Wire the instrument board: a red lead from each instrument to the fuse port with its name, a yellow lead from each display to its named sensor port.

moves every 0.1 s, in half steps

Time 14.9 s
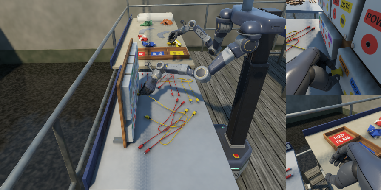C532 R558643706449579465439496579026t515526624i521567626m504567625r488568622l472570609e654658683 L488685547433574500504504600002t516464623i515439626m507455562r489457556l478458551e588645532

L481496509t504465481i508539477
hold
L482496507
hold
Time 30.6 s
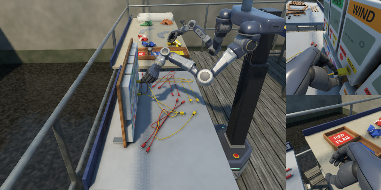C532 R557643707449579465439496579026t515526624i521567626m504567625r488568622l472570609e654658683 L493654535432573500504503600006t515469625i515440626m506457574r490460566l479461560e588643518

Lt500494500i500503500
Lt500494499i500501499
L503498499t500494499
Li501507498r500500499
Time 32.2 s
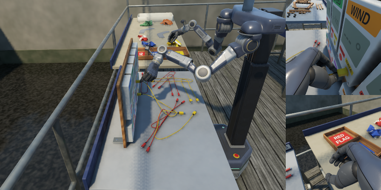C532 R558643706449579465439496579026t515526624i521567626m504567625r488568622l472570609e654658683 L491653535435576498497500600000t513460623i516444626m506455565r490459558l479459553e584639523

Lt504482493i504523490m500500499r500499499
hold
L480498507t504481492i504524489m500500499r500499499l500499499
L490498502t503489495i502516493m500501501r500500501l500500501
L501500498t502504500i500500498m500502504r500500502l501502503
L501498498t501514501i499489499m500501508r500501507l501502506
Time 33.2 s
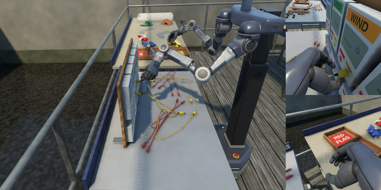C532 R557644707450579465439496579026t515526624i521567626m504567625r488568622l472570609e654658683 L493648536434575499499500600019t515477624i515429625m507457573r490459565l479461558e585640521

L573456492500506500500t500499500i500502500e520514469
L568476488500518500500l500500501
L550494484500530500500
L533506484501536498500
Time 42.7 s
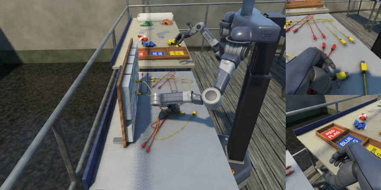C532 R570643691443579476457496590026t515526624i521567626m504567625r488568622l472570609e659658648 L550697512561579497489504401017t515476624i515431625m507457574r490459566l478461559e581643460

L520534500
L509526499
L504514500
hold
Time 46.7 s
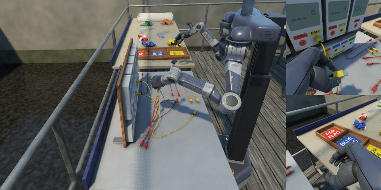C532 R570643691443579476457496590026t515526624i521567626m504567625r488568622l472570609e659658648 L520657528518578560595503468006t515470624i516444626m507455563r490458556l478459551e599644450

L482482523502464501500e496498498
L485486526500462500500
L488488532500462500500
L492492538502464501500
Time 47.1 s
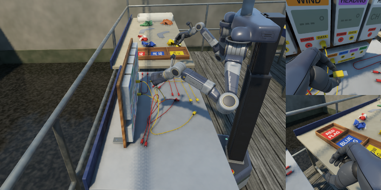C532 R570643691443579476457496590026t515526624i521567626m504567625r488568622l472570609e659658648 L516654535501577563600503495006t515470624i516444626m507455563r490458556l478459551e598645452

L495498541502464501500
L500502546500464500500
L502506551500462500500t502485496i502514495r500499500
L505508554502462501500t502486496i502513495e471532564
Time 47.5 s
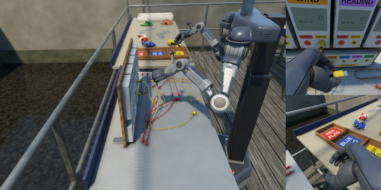C532 R570643691443579476457496590026t515526624i521567626m504567625r488568622l472570609e659658648 L515655546484577562598503522006t515470624i516444626m507455563r490457556l478459551e593652462

L506508557502462501500t502485496i503514495e467526566
L506510557502462501500t501486496i502513495e461522570
L507512555502462501500
L506512553499462502500
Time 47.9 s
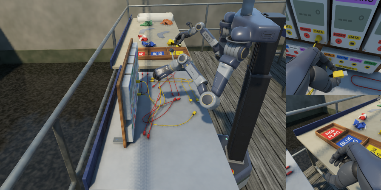C532 R570643691443579476457496590026t515526624i521567626m504567625r488568622l472570609e659658648 L516658558467576556588503548006t515470624i516444626m507455563r490457556l478459551e585657477

L506512548499464502500
L506516542502464501500
L506518533502464501500
L506518522501464503500e470490559
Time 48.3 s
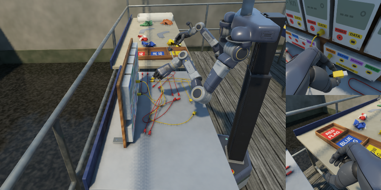C532 R570643691443579476457496590026t515526624i521567626m504567625r488568622l472570609e659658648 L516662566452576545571503570006t515470624i516444626m507455563r490457556l478459551e578658492

L505522513499464502500
L503524503500464500500
L502526496502464501500
L501528492502464501500
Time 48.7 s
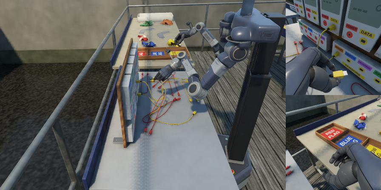C532 R570643691443579476457496590026t515526624i521567626m504567625r488568622l472570609e659658648 L516667567441575530549503587006t515470624i516444626m507455563r490457556l478459551e575657503

L502530490500464500500
L503530488500464500500
L501528487500464500500e506500542
L494530489499464502500e511502546
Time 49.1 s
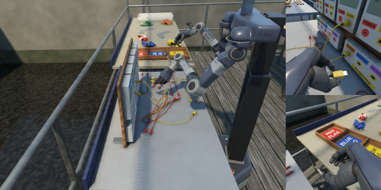C532 R570643691443579476457496590026t515526624i521567626m504567625r488568622l472570609e659658648 L515674564435575513523504597006t515470624i516444626m507455563r490457556l478459551e575657512

L485534489499464502500e510498548
L467534490502468501500e504492547
L443534495502476501500e496486546
L436530497500488500500t502485496i503515495e486480538
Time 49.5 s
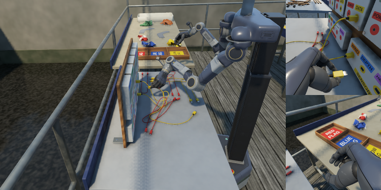C532 R570644691443579476457496590026t515526624i521567626m504567625r488568622l472570609e659658648 L506682562433574499502504600006t515470624i516444626m507455563r490457556l478459551e576655522

L444518498500496500500t502482495i503517494
L464508498t502480494i503520492
Lt503478493i504522490
Lt503480494i504520492
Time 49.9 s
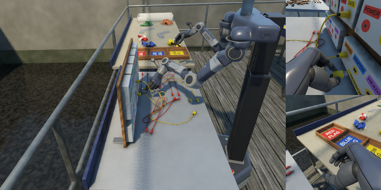C532 R570643691443579476457496590026t515526624i521567626m504567625r488568622l472570609e659658648 L499684562433574498501504600005t515470624i516444626m507455563r490457556l478459551e574652525

Lt502487496i503513495
L501498498i502513495
hold
hold
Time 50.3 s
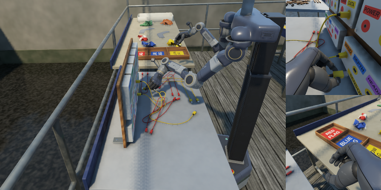C532 R570643691443579476457496590026t515526624i521567626m504567625r488568622l472570609e659658648 L499684562433574498501504600006t515470624i517444626m507455563r490457556l478459551e574652525

hold
L483500495508490497500
L468502493514480493500
L471500496511486494500t503485496i502515495
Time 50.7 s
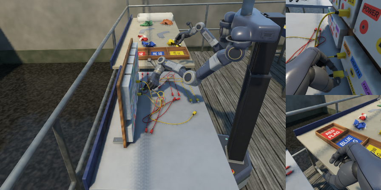C532 R570643691443579476457496590026t515526624i521567626m504567625r488568622l472570609e659658648 L495684562436577497493498600006t515470624i517444626m507455563r490457556l478459551e571649528

L481500498t502486496i501513495
L486498498500500500500
L488498497
hold
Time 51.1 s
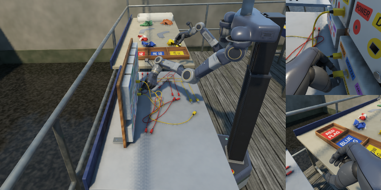C532 R570643691443579476457496590026t515526624i521567626m504567625r488568622l472570609e659658648 L492684562436577497492497600006t515470624i516443626m507455563r490457556l478459551e569646530

hold
L501498498
hold
Lt503484496i503516494
L497500501495500502500t503480494i504520492
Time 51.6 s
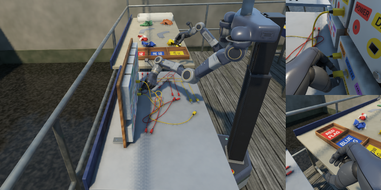C532 R570643691443579476457496590026t515526624i521567626m504567625r488568622l472570609e659658648 L492684562436577497492497600006t515470624i516443626m507455563r490457556l478459551e569646530

L494500504491500505500t503479493i504521491
L489498504493500506500t503478492i501524489
L486498503t504475491i500529486
L487500501t506471489i505531484
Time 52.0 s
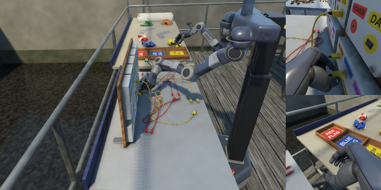C532 R570643691443579476457496590026t515526624i521567626m504567625r488568622l472570609e659658648 L491684563434575493491502600004t514468624i517443626m507455563r490457556l478459551e569644533

L487500501t507467486i506535481
L487500501t507464483i508538478
L484498502t508461480i509541474
L481498503
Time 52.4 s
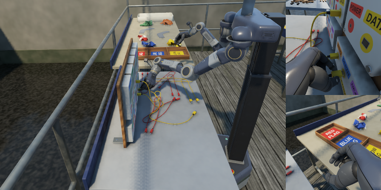C532 R570643691443579476457496590026t515526624i521567626m504567625r488568622l472570609e659658648 L489684563434575493491502600003t513467624i516442626m507455563r490457556l478459551e568642535

L480500502i509541474
L477500503t507463481
L477500503
L479500504
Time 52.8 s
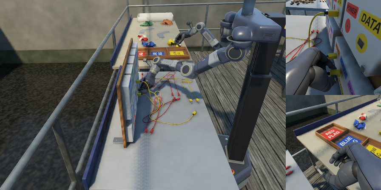C532 R570643691443579476457496590026t515526624i521567626m504567625r488568622l472570609e659658648 L488684563434575492491502600000t509462622i515438627m507455563r490457556l478459551e568640537

L484500502
hold
hold
L494500499t505483493i504526490
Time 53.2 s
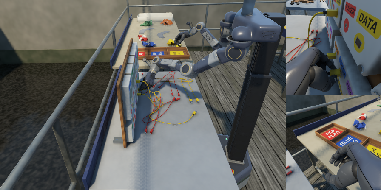C532 R570643691443579476457496590026t515526624i521567626m504567625r488568622l472570609e659658648 L487684564435575492491502600000t509462622i515438627m507455563r490457556l478459551e567640537

L501498498t500499500i500500501
Lt499501500i494498500
L498496499499504502500t498502500i489496499
L511500494497508501500t500504500i496497499
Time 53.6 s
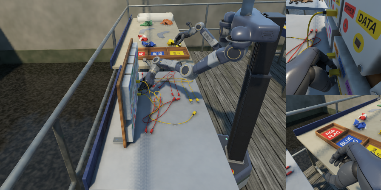C532 R569644691443579476457496590026t515526624i521567626m504567625r488568622l472570609e659658648 L487684564434575493492502600004t509464622i516434628m507455563r490457556l478459551e568641536

L525500493498514504500t502509501i499493498m500500502r500501502l500501501
L530500491498516504500t503509501i499496498m500503504r500500504l501503503
L527502492498514504500t504506502i500499499m500501507r500501504l501502505
L516500494499508502500i500502500m500500506r500503504
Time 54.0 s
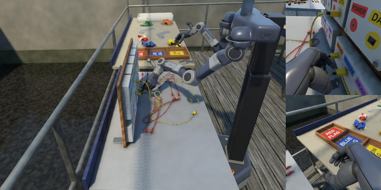C532 R570643691443579476457496590026t515526624i521567626m504567625r488568622l472570609e659658648 L492685563432573499503503600014t512473623i515430626m507458567r490458560l479461554e571649527

L506500496t502501501m500500503r500502504l500500502
Lm500500502r500501505l500500502
Lt501501500m500500502
Lt501496500i500506499m499499504l500500503
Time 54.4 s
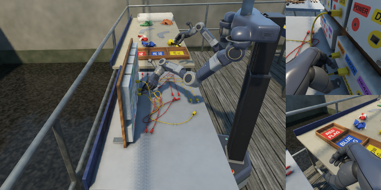C532 R570644691443579476457496590026t515526624i521567626m504567625r488568622l472570609e659658648 L493685563432573500504503600015t514474624i515431626m507457571r490460565l478461557e572650526

Li501507499
L500500496t501496500i501506500
Lt500496500i500504500m500500501
Li500504500
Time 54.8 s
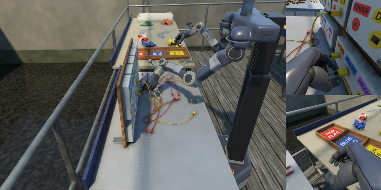C532 R570643691443579476457496590026t515526624i521567626m504567625r488568622l472570609e659658648 L493685563432573500504503600007t515469624i516438626m506456574r490460566l478461559e572650526

Lt500496500i500505500
Lt500496500i500505500
Lt500496500i500500499
Lt500496500i500499500
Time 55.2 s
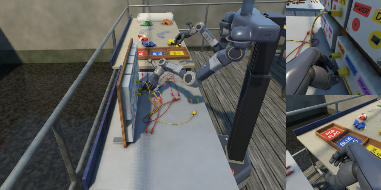C532 R570643691443579476457496590026t515526624i521567626m504567625r488568622l472570609e659658648 L493685562432573500503503600001t515465624i516442626m506457574r490460566l478461559e572650526

Lt500495500
Lt500495500
Lt500495500
Lt501496499i501505499
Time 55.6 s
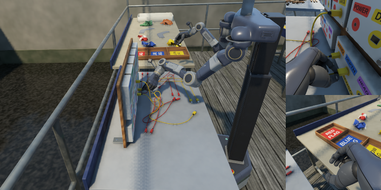C532 R570643691443579476457496590026t515526624i521567626m504567625r488568622l472570609e659658648 L493685563432573500504503600000t514461625i516440626m506456575r490460566l478461559e572650526

L499498497500498500500t502489496i502513496m500500498r500500498l501500499
L495498502500494500500t502482492i503520492m500500497r500500497l501499497
L491498505501494503500t503476490i504523490m500500497
L489498504501496503500m500500497r500500497l501499497
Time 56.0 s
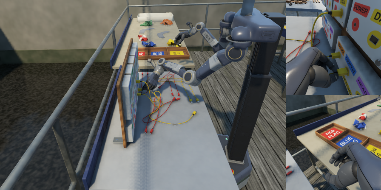C532 R570643691443579476457496590026t515526624i521567626m504567625r488568622l472570609e659658648 L493685563432573498500503600000t513459624i516443625m506456572r490460563l479460557e571649529

L486496503m500500497r500500497
L484496502i504523490m500500497l500500498
L481496503m500500497r500500497l500500498
L478496501
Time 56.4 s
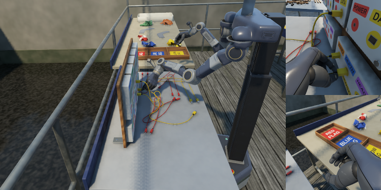C532 R570643691443579476457496590026t515526624i521567626m504567625r488568622l472570609e659658648 L492685563432574496499504600000t513458624i516443626m506456568r490460560l479460554e571647530

L478496501m500500497r500499497l500499498
hold
Lm500500497r500499498l500499498
hold
hold
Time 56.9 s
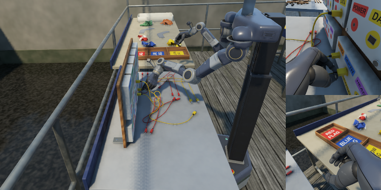C532 R571643691443579476457496590026t515526624i521567626m504567625r488568622l472570609e659658648 L492685563433574496498504600000t512458624i516443626m506456564r490459557l478459551e570647531

Rt500499500i500502500m500499500 Lm500499498r500499499
Rt500491502i499512502m500491494r500495497l501498500
Rt500477502i497525502m501481478r501481485l504486495
Rt500468499i495532498m502480463r502472464l506474481
Rt500472497i495525496m501489462r502480455l506471460
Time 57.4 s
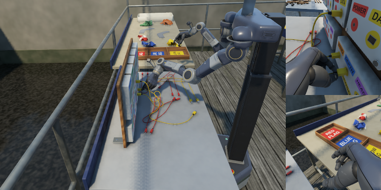C532 R571643691443579476457496590050t515505627i518592628m505548602r489547604l476554602e659658648 L492685563433574496498504600000t512458624i516443626m506455563r490458556l478459551e570647531

Rt500483496m501496473r501493463l502484460
Rm501499489r501500484l500497474 L478496501
Rm500499495l500501490
Rr500501497l501501496
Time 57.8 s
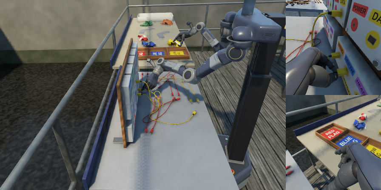C532 R571643691443579476457496590070t515488623i515604624m506544576r490539569l478539562e659658648 L492685563433574496498504600000t512458624i516443626m506455563r490458556l478459551e570647531

Rt501499500
R488506493500498500500t500511502i500493501 L482496501t505481492i504521491m500500501r499499500
R474514480501494498500t500516501i500488501 L494498499t504493497i502510496m500501504r500501502l501501503
R458526467501490498500t500514498i500489500 L501498498t503509500i500496499m500503506r500502506l501502507
